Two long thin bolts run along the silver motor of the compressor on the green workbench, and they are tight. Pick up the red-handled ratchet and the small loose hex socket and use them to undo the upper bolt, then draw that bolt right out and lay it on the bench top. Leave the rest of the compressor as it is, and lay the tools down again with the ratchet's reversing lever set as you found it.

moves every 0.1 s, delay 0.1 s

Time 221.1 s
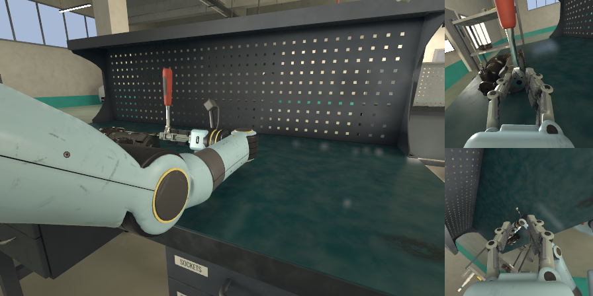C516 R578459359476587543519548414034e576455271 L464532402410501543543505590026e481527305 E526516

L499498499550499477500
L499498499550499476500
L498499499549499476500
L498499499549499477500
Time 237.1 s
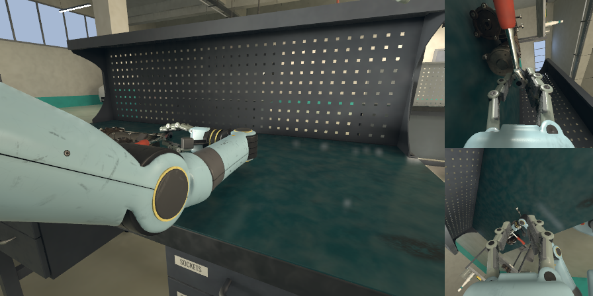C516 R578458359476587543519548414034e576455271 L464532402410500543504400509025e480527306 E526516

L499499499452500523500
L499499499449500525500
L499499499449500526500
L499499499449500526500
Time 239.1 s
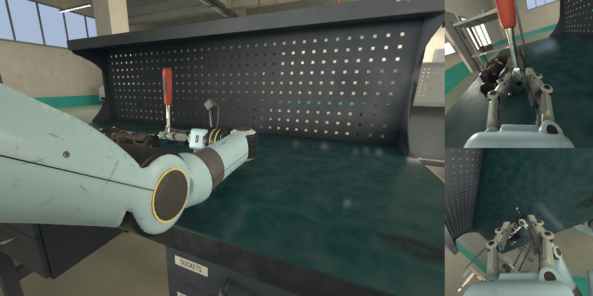C516 R578458359476587543519548414034e576455271 L464532402409500543542508590025e480527306 E526516

L499500499550499476500
L499499500550499476500
L499499500550499476500
L499499500550500476500
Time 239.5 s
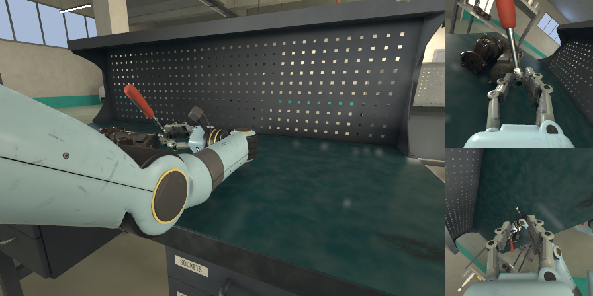C516 R578458359476587543519548414034e576455271 L464532402409500542531431566025e481527306 E526516

L499499500550500476500
L499499500546500477500
L499499501529500485500
hold
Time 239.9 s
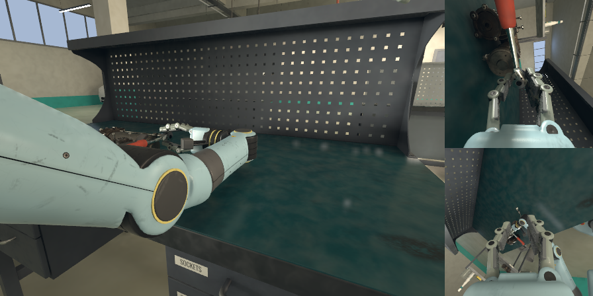C516 R578458359476587543519548414034e576455271 L464532402409500542502400504025e480527306 E526516

hold
L499498501499500500500
L499498501496500502500
L499498500478500510500
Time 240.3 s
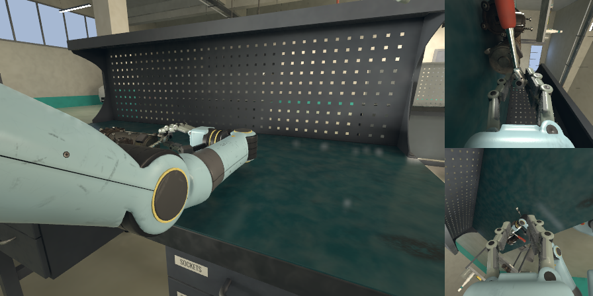C516 R578458359476587543519548414034e576455271 L464532402409500542501400501025e481527306 E526516

L499498500459500519500
L499498500451500524500
L499498500449500525500
L499498500449500524500
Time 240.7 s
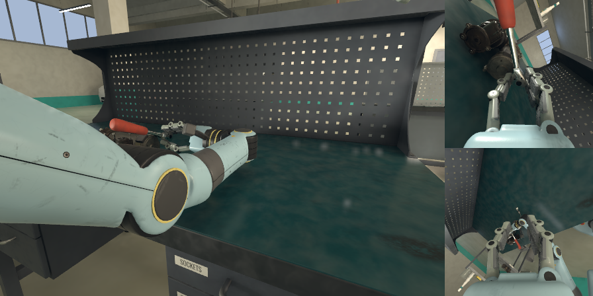C516 R578458359476587543519548414034e576455271 L464532402409500542529427561025e481527306 E526516

L499499500449500524500
L499499500450500524500
L499499500450500524500
L499499500449500524500
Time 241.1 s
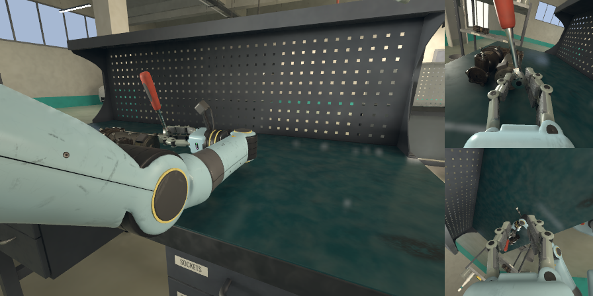C516 R578458359476587543519548414034e576455271 L464532402409500542542501591025e480527306 E526516

L499499500449500524500
L499499500450500524500
L499499500451500524500
L500499500450500524500
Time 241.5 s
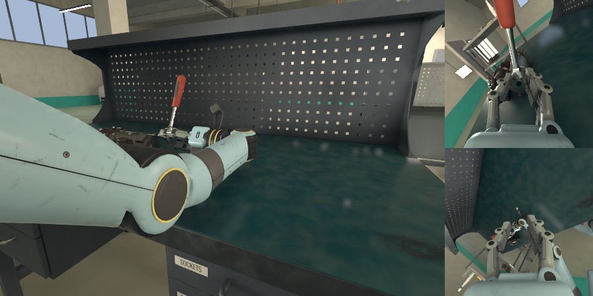C516 R578459359476587543519548414034e576455271 L464532402409500542528575560025e480527306 E526516

L500499500457500520500
L499499500492500503500
L499499500529500485500
L499499500547500477500
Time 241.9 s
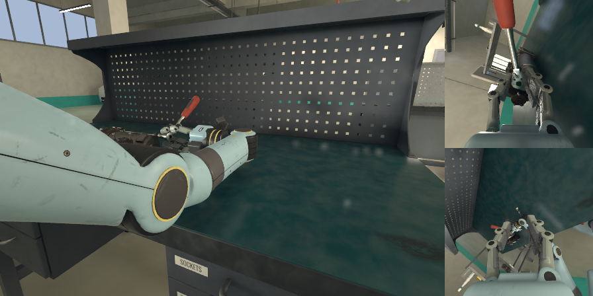C516 R578458359476587543519548414034e576455271 L464532402409500542522585547025e481527306 E526516

L499499500551500475500
L500498500551500475500
L500498500551500476500
L499498500551500476500
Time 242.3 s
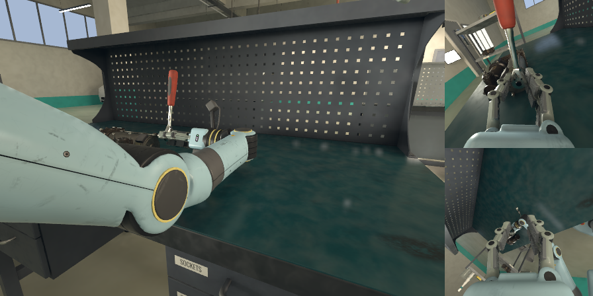C516 R578458359476587543519548414034e576455271 L464532402409500542541518589025e481527306 E526516

L499498500551500476500
L499498500550500476500
L499498500550500476500
L499498500550500476500
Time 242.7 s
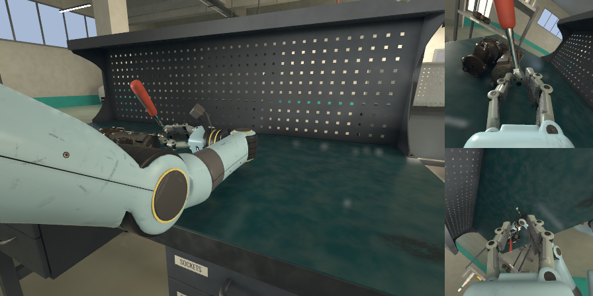C516 R578458359476587543519548414034e576455271 L464532402409500542533439572025e480527306 E526516

L499498500550499476500
L499498500550499476500
L499498499543500480500
L499498499508500496500
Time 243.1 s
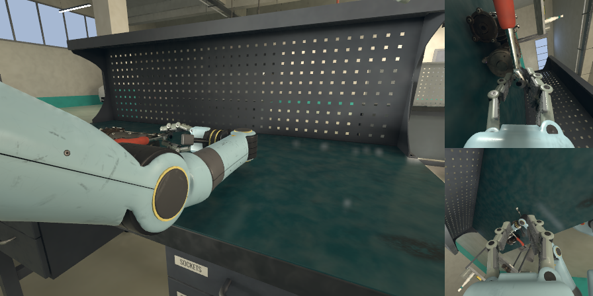C516 R578459359476587543519548414034e576455271 L464532402410500543505401511025e480527306 E526516

L499498499471500514500
L499498499453500523500
L499498499449500525500
L499498499449500525500
